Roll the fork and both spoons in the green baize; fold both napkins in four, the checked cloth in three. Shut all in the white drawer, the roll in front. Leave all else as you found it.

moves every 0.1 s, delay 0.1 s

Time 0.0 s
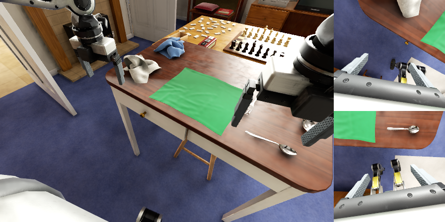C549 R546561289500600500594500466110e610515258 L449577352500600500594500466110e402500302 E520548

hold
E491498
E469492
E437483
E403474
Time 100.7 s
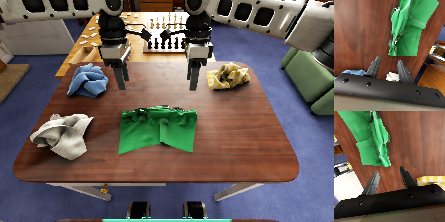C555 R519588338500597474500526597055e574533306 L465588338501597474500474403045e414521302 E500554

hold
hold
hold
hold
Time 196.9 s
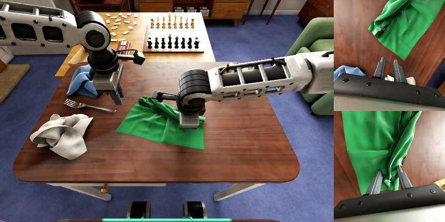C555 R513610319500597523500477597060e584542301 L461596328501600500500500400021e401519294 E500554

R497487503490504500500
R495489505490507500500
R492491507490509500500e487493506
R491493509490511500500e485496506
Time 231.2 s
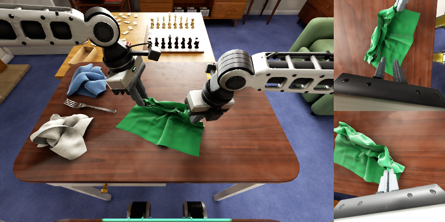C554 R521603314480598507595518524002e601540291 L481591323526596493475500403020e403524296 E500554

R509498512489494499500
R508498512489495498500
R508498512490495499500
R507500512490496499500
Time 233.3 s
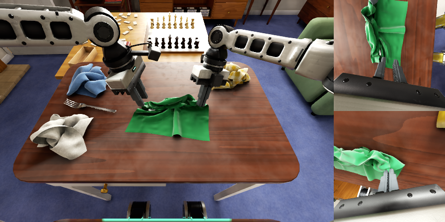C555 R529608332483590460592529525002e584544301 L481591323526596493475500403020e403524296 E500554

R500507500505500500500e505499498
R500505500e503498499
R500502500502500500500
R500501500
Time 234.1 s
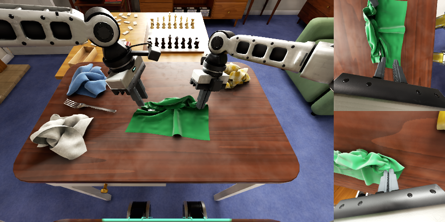C555 R529611332483593466592527527002e586544300 L481591323526596493475500403020e403524296 E500554

hold
hold
hold
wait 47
R500497500500499501512 L500502499499498499496
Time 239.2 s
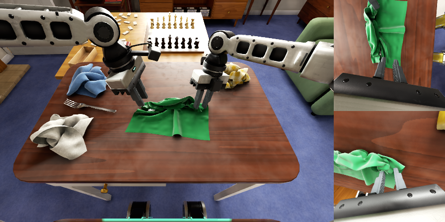C555 R529611332483593466592527527024e587544300 L481591323526596493475500403020e403524296 E500554

R500493500501499501500 L501506496499496498500
R500487500503498501500 L502511492500492496500
R501483500505496501500 L502516490500488495500
R501481500506494501500 L502518489499487494500
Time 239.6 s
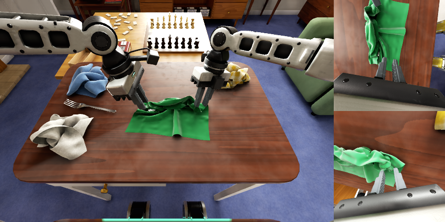C554 R529606332483594470591527532035e589542299 L482595320531595496486500401016e400527294 E500554

R499482499507493500500 L502517490499488494500
R497487499508491500500 L501513492499491496500
R496493498508489499500 L501510494499495497500
R495497498509487498500 L501507497500498498500
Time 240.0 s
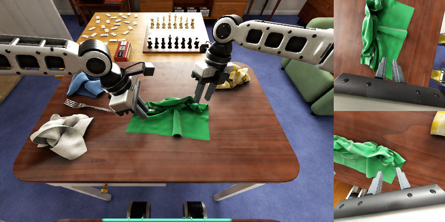C554 R528600332486596478587523544036e591539298 L482601317537593499499499400016e397530292 E500554

R493500498509486498500 L501505498
R492501498509485498500e498494502 L501504498
R493501498510485498500 L501505499500500499500
R493501498510485498500 L501505499
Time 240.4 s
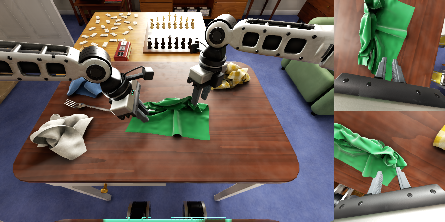C555 R525600331492599489575513564036e590537299 L483603316539592500500500400016e397531292 E500554

R493501497510486498500 L500504499
R492500498510486498500 L501504498
R492500498509485498500 L501504498500500499500
R492500498509485497500 L501504499
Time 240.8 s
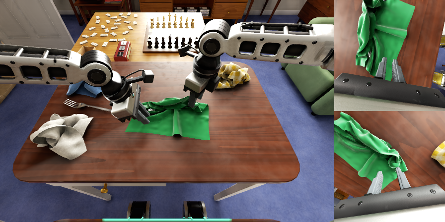C555 R522600330496600505557498582036e589535300 L483605315540592500500500400016e397533291 E500554

R492501498510486497500 L500505499
R492500498510486498500 L501505499500500499500
R492500497510486498500 L501504498
R492500498510485498500 L500504499
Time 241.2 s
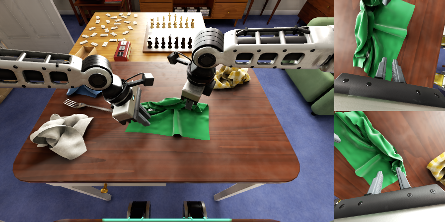C555 R519600329498598517541485590036e588535300 L484607315541591500500500400016e397534291 E500554

R491500498509485498500 L501504498
R491500498509486498500e497495502 L501505498500500499500
R491500498510486498500 L501505498
R491500498510486498500 L500504499
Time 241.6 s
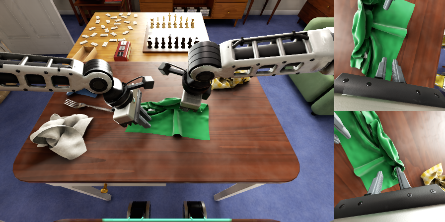C554 R514600328495594532517469594036e587533301 L484609314542591500500500400016e397536291 E500554

R491500497509487498500 L501504499
R491501498509489498500 L501505499500500499500
R491503500509492499500 L500506499e502500501
R492505500509496499500 L499507500
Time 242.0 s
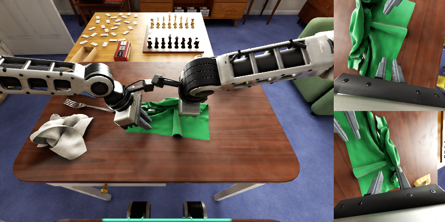C555 R510601327491589544501456590036e585534302 L484611313543590500500500400016e397537291 E500554

R492505501509499500500 L501507500
R492505501508500500500 L500508499
R493505501507500500500 L500506500
R495504501505500500500 L500504501
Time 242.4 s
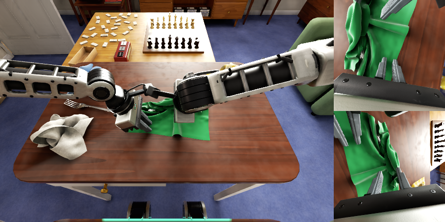C555 R507603328491583555499445584036e581537303 L484614313543590500500500400016e398538291 E500554

R497502500503500500500 L500503500
hold
hold
hold
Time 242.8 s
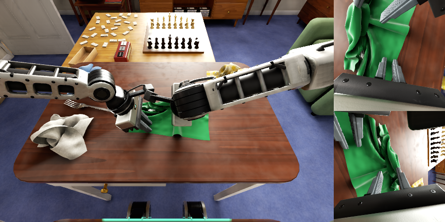C554 R506604328491582557499443582036e580538304 L484614314543590500500500400016e397538292 E500554

R502501502501501499496
R505501505502501499500
R509501507503502498500
R512501509504503496500
R512502510505503496500
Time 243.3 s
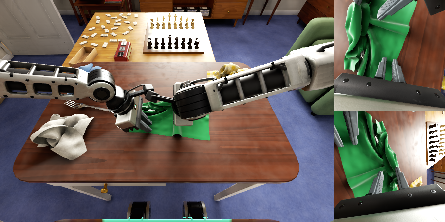C554 R508604329493580559500441581032e580538303 L484614314543590500500500400016e397538292 E500554

R510504510504502497500
R508505509503502498500
R504506508
R501507507
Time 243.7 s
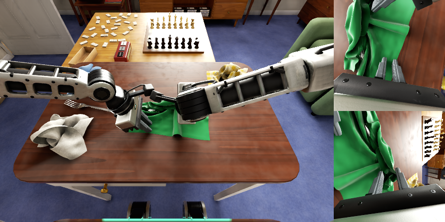C554 R513605334499577564500436577032e581539303 L484614314543590500500500400016e397538292 E500554

R500507506
R500507506
R500506505
R500505504
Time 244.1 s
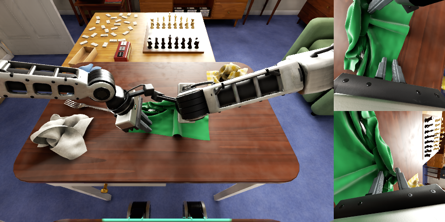C554 R513609337500577564500436577032e580541303 L484614314543590500500500400016e397538292 E500554

hold
R499501501
hold
hold
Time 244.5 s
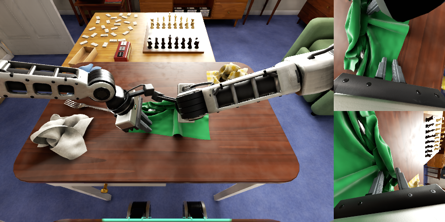C554 R513610337500577564500436577032e580541303 L484614314543590500500500400016e397538292 E500554

hold
R500500500500500500497
hold
hold
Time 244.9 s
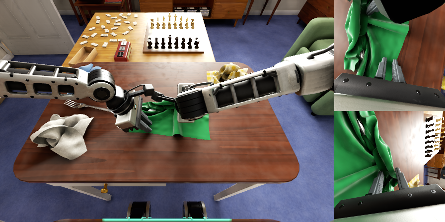C554 R513610337500577564500436577032e580541303 L484614314543590500500500400016e397538292 E500554

R500500501500500500497
hold
R500500501500500500497
hold
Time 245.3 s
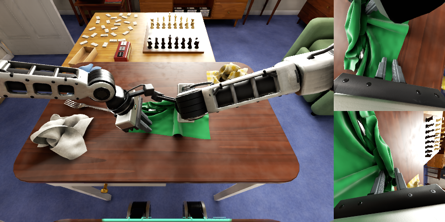C554 R513610337500577564500436577023e580541303 L484614314543590500500500400016e397538292 E500554

R501501500500500500497
hold
R500501500500500500497
hold
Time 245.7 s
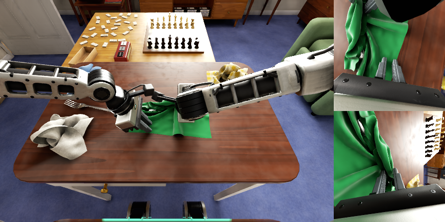C554 R513610337500577564500436577020e580541303 L484614314543590500500500400016e397538292 E500554

R500500500500500500497
hold
R500500500500500500497
hold
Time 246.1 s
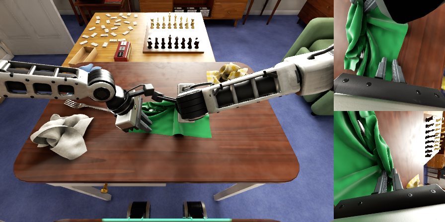C554 R513610337500576564500436576014e580541303 L484614314543590500500500400016e397538292 E500554

R500500501500500500497
Re497495502
R500500500500500500497
hold
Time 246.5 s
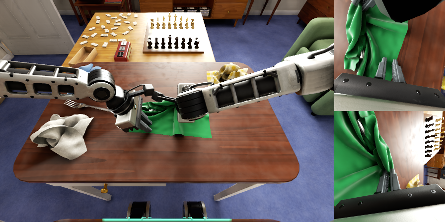C554 R513609338500576565500435576002e580540303 L484614314543590500500500400016e397538292 E500554

hold
hold
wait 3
R500499501498500500500
R500498502495500500500
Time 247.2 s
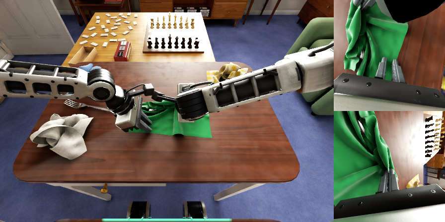C554 R513609337500577564500436577002e580539303 L484614314543590500500500400016e397538291 E500554

R500496503492500500500
R500494503489500500500
R500492503486500499500
R500491504485500500500
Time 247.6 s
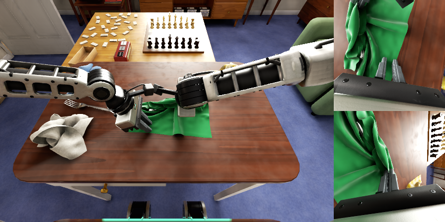C554 R513607338500585553500447585002e581535304 L484614314543590500500500400016e397538291 E500554

R500492504484500500500
R500493505484500500500
R499496507484500500500
R500498508485500500500
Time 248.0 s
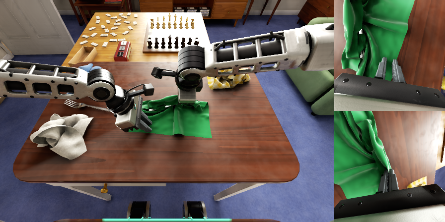C554 R513604340500594535499465594002e580533304 L484614314543590500500500400016e397538292 E500554

R500500509485500500500
R500500509485500500500
R500500509485500500500
R500501509485500500500
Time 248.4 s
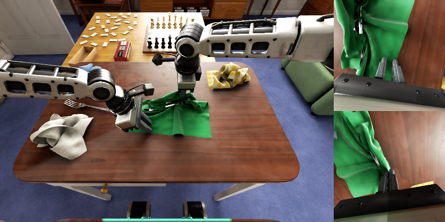C554 R513604344500599512499488599002e576533305 L484614314543590500500500400016e397538291 E500554

R500502509486500500500
R500502510488500500500
R500504510491500500500
R500506510493500500500
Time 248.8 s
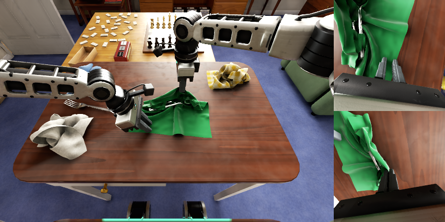C554 R513604348500600491499509600002e567536307 L484614314543590500500500400016e397538291 E500554

R500507510494500500500
R500507510495500500500
R500506509495500499500
R500505509496500499500
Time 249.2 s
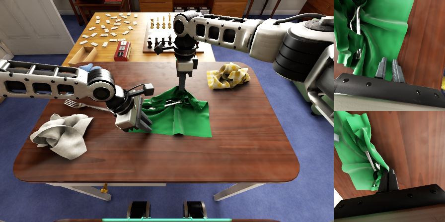C554 R513607352500598480499520598002e555540308 L484614314543590500500500400016e397538292 E500554

R499504506497500500500
R500503503498500500500
hold
hold
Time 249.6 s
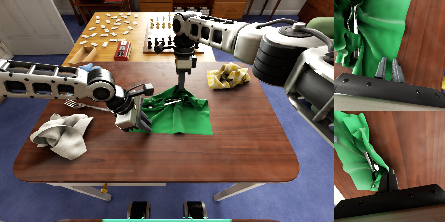C554 R513608354500597476499524597002e550541307 L484614314543590500500500400016e397538292 E500554

R500500501500500500500
hold
hold
hold
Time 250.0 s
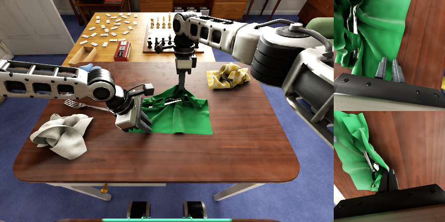C554 R513608355500597476499524597002e549541307 L484614314543590500500500400016e397538291 E500554

hold
R500501501
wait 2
R500500501
hold
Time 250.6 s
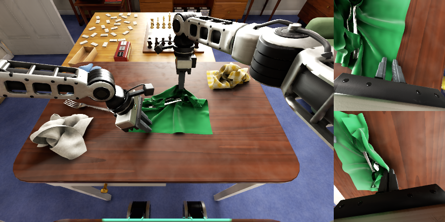C554 R513609355500597476499524597002e549541307 L484614314543590500500500400016e397538291 E500554

hold
hold
hold
R501501502501500500500
R501502503503500500500
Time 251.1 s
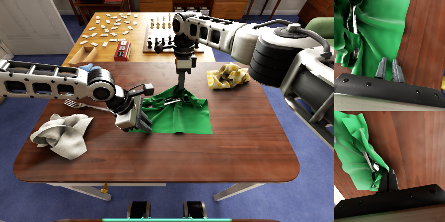C554 R513609355500597476499524597002e549541307 L484614314543590500500500400016e397538291 E500554

R502503505506500500500
R502503507508500500500
R502504508509500500500
R502504508509500500500e513495501
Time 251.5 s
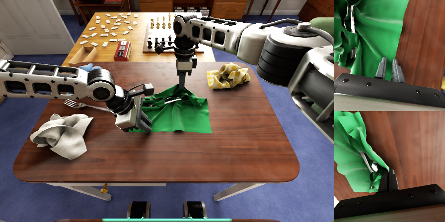C554 R513610357500599485499515599002e555541308 L484614314543590500500500400016e397538291 E500554

R502505509509500500500
R502506508508500501500
R501506506507500501500
R502505506506500500500
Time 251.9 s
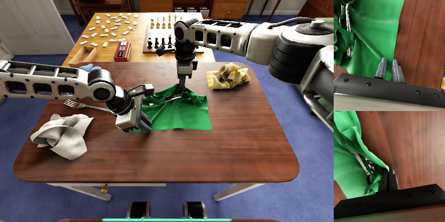C554 R514612361500600498499502600002e559540308 L484614314543590500500500400016e397538292 E500554

R501504505504500500500
R501503503502500500500
R501502502
hold
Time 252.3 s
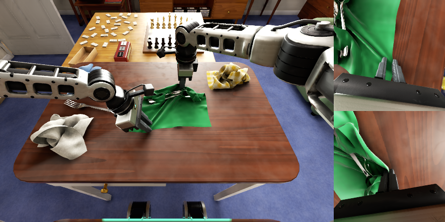C554 R514613362500600503499497600002e560540307 L484614314543590500500500400016e397538292 E500554

hold
hold
hold
hold
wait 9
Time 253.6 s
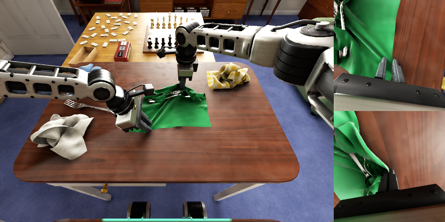C554 R515614362500600503499497600002e560540307 L484614314543590500500500400016e397538292 E500554

hold
hold
hold
hold
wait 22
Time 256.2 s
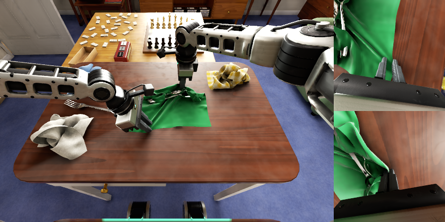C554 R515614362500600503499497600002e560540307 L484614314543590500500500400016e397538292 E500554

hold
hold
hold
R500500501501500500514
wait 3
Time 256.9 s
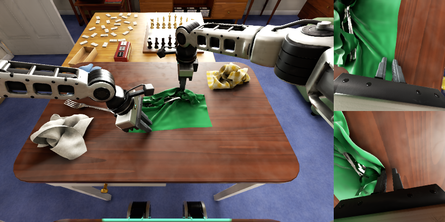C554 R515614362500600504499496600016e560540307 L484614314543590500500500400016e397538291 E500554

hold
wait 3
R499501499
hold
hold
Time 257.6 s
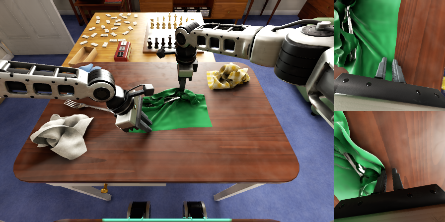C554 R514614362500600504499496600016e560540307 L484614314543590500500500400016e397538292 E500554

hold
R500497500499500500497 L499499500500500501497
R500493501 L499495500
R500486501 L499486501500500500500
R499482500 L499479502
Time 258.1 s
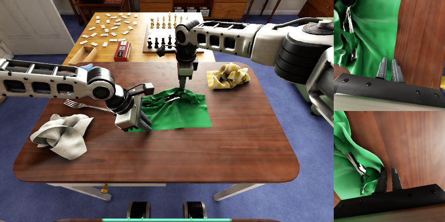C555 R514612362500600503499497600013e560540307 L484613314542591500500500400013e397537291 E500554

R497483497500497499500 L497479506
R493487493500494499500 L496484512
R490491488499491500500 L494490520
R488495484499488500500 L492495525
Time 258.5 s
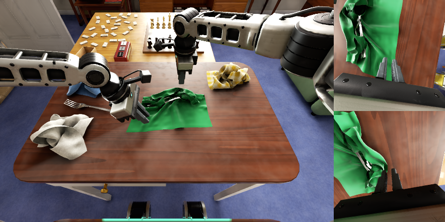C554 R512605359500600503491497600013e562536308 L482605319542591500500500400013e396534291 E500554

R487498482499487500500 L491498528
R486499482499487500500 L491500529
R486500483498487500500e497496501 L492501528e507500505
R486501484498487500500 L493502526e508501506
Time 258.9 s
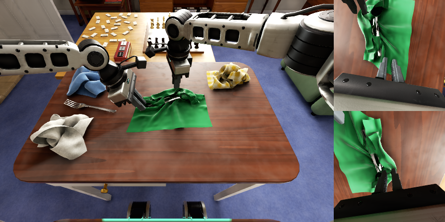C555 R506604351500600501471499596013e562535308 L478604331543590500500500400013e398534292 E500554

R488504485499490500500 L495505522e507503505
R490507488500493500500 L497509516
R493509492500496500500 L499510509
R495507496 L501507504
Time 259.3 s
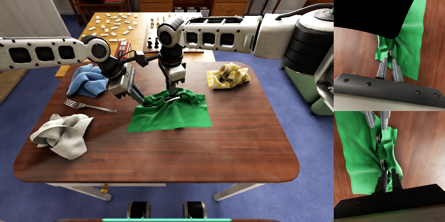C555 R502606347500600501461499592013e561535308 L477607338542591499500499400013e400535294 E500554

R498504498 L501504501
hold
L500501500
hold
R501500500499500500503
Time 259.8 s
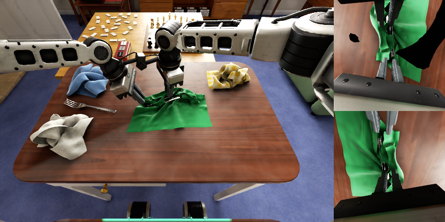C555 R501607346500600500461500592013e560536308 L477608338542591500500500400013e401537294 E500554

R503500499499501500500 L500500498
R504501498500503500500 L500500495
R508501497500505500500 L499500491
R511501496500506500500 L499501488
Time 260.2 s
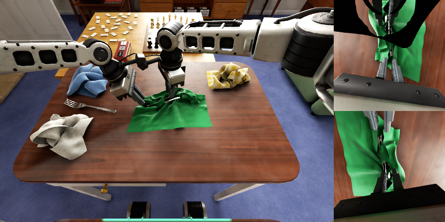C555 R503607345500600500464500593016e562536308 L477608336542591500500500400013e400536294 E500554

R511502496500506500500 L500503488
R509504496500505500500 L500506490
R506506498500504500500 L500509494
R502507499 L499511497
